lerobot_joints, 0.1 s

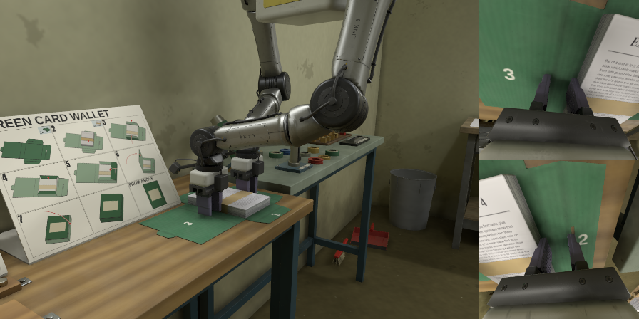R joints -25 10 -36 101 -7 -75 104, 144 -89 19, 0 0 -100, -91 -41 0, 30. L joints 13 6 -63 76 15 -77 -7, 307 -15 19, 0 0 -100, -91 -41 0, 30. Torso joints 636. Base. Camera 737 812 363, -52 -82 -23, -85 53 1
{"right_j1.pos": -24.8, "right_j2.pos": 10.2, "right_j3.pos": -35.9, "right_j4.pos": 100.7, "right_j5.pos": -6.9, "right_j6.pos": -75.2, "right_j7.pos": 104.2, "right_grip.pos": 32, "left_j1.pos": 13.4, "left_j2.pos": 6.3, "left_j3.pos": -63.4, "left_j4.pos": 76.5, "left_j5.pos": 15.0, "left_j6.pos": -77.4, "left_j7.pos": -6.6, "left_grip.pos": 32, "t1.pos": 636.3, "forward.pos": 0.0, "left.pos": 0.0, "turn_left.pos": 0.0}

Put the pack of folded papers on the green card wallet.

{"right_j1.pos": -26.0, "right_j2.pos": 11.3, "right_j3.pos": -36.2, "right_j4.pos": 102.6, "right_j5.pos": -6.9, "right_j6.pos": -75.5, "right_j7.pos": 104.2, "right_grip.pos": 0, "left_j1.pos": 13.9, "left_j2.pos": 6.9, "left_j3.pos": -62.9, "left_j4.pos": 78.2, "left_j5.pos": 15.7, "left_j6.pos": -79.1, "left_j7.pos": -6.9, "left_grip.pos": 32, "t1.pos": 636.5, "forward.pos": 0.0, "left.pos": -0.2, "turn_left.pos": 0.0}
